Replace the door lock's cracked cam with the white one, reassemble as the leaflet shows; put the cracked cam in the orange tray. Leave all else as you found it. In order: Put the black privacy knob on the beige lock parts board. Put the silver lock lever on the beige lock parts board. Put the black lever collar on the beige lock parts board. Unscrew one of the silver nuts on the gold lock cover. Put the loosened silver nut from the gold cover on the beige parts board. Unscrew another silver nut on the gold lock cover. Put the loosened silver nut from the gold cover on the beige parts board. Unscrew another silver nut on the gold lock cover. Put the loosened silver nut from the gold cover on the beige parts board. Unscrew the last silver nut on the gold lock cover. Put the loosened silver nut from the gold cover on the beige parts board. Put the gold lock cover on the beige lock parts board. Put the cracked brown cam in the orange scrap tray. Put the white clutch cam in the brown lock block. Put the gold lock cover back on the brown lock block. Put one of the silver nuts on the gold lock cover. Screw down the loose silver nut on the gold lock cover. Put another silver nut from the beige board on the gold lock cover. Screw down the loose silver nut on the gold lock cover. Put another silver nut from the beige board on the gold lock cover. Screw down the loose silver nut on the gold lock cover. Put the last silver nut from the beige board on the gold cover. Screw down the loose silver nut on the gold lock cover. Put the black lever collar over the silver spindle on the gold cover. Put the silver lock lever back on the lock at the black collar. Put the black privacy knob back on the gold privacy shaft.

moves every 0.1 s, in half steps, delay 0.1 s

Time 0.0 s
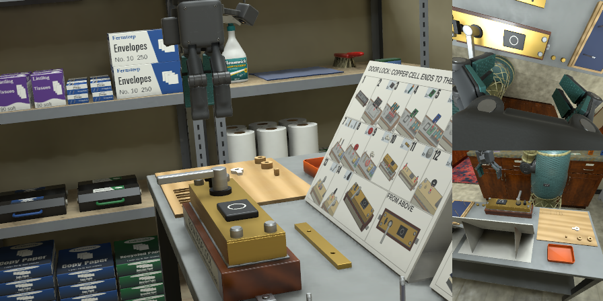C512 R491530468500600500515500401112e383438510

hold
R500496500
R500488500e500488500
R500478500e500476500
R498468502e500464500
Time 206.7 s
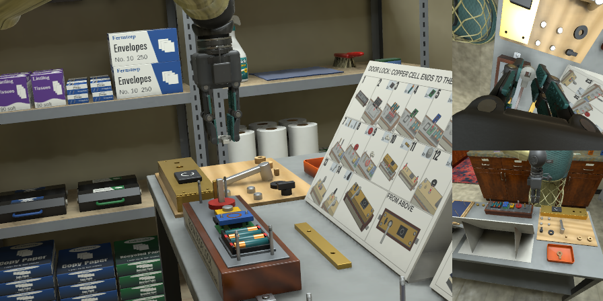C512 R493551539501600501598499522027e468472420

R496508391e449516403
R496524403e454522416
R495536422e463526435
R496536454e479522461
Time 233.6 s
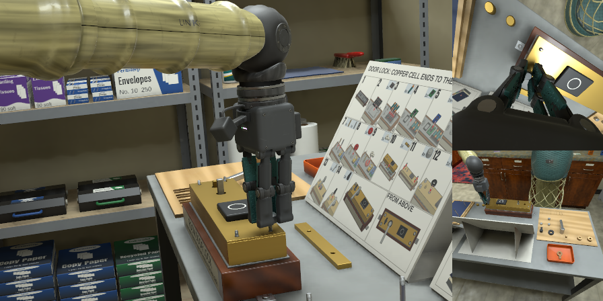C512 R510565461501600499458501591013e431494371

R498510502
R498508502
R500506502
R500502500
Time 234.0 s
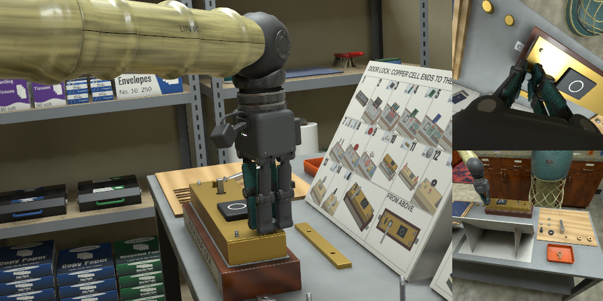C512 R510567461501600499458501591013e431495372

hold
hold
R500502500500542500500e500502500
R500502500500586500500
R500502500500602500500e500502500
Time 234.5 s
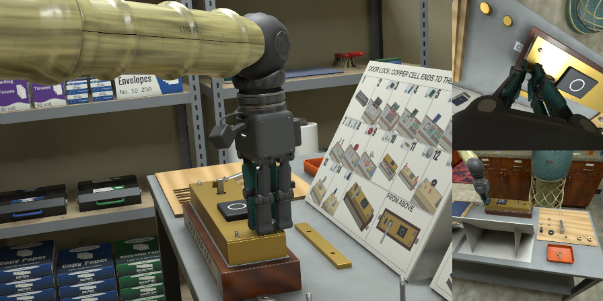C512 R510567461501600499478501597013e431495372

R500502500500602500500
R500502500500602500500e500500500
R500502500500604500500
R500502500500604500500e500502500
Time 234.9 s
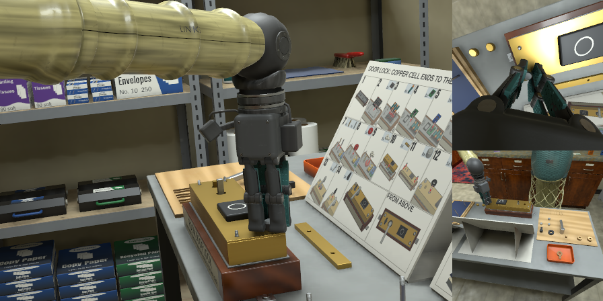C512 R510567461500600500551500586013e431494372

R500502500500602500500
R500502500500602500500e500502500
R500502500498604500500
R500502500500604500500e500500500
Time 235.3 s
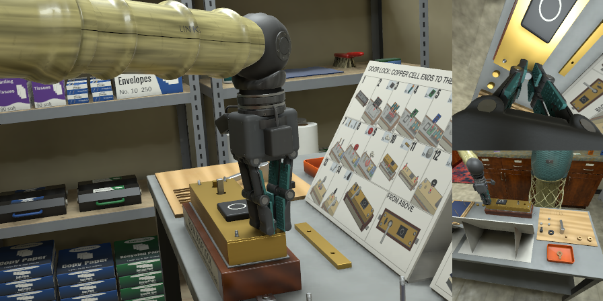C512 R510567461501600500596500526013e431494372

R500502500500602500500
R500502500498602500500e502500502
R500502500498602500500
R500502500500604500500
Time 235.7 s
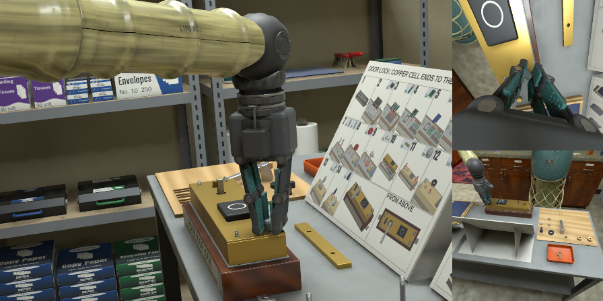C512 R510567461501600500588499452013e431494372

R500502500500604500500e500502500
R500502500500604500500
R500502500500602500500
R500502500498602500500e502498502
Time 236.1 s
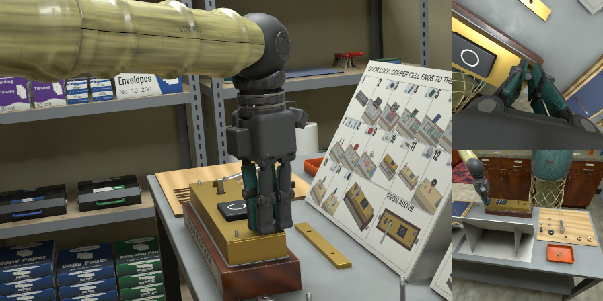C512 R510567461501600500530500405013e431493372

R500502500500604500500
R500502500500602500500e500500500
R500502500500602500500
R500502500500602500500e500502500
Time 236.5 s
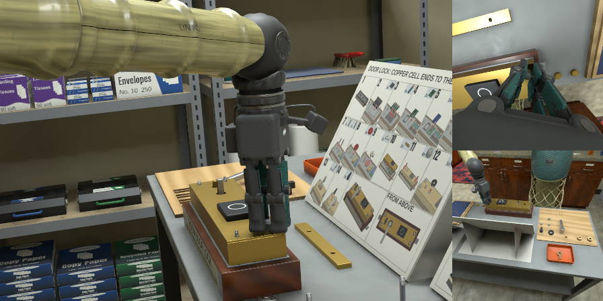C512 R510567461501600500456500410013e431493372

R500502500498604500500
R500502500500602500500e500500500
R500502500500602500500
R500502500500602500500e500498500
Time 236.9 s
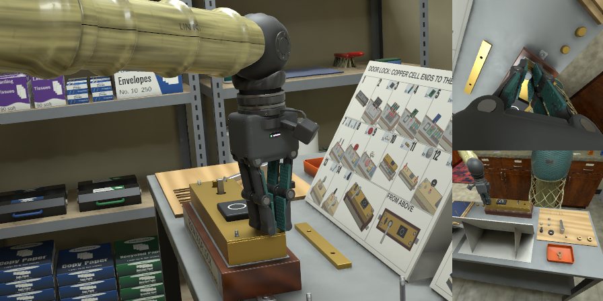C512 R510567461501600500403501475013e431493372

R500502500500582500500
R500502500500544500500
R500500500500512500514
R500498500500498500506
